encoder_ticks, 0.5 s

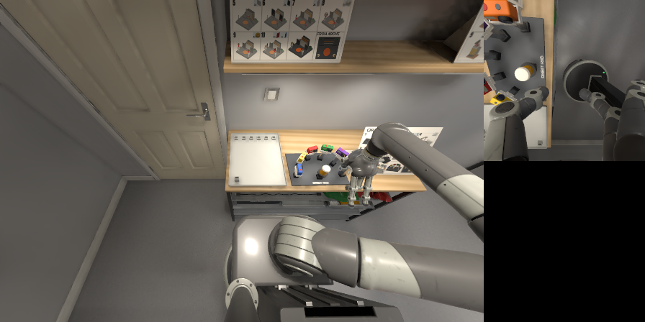R joints 111 69 91 123 139 -98 39, 343 -323 234, -4 -1 -100, -100 -2 4, 58, tips 0 -42 176, 30 119 162, 0 39 178, -30 123 159. Torso joints 883. Base. Camera 10 156 900, 55 -1 -84, -1 -100 0
3313,2828,3081,3444,3625,932,2491,58,0,-42,176,30,119,162,0,39,178,-30,123,159,883,0,0,2048

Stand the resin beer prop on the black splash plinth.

3322,2831,3072,3453,3618,935,2487,58,0,-42,176,30,124,156,0,40,178,-30,125,156,883,0,0,2048
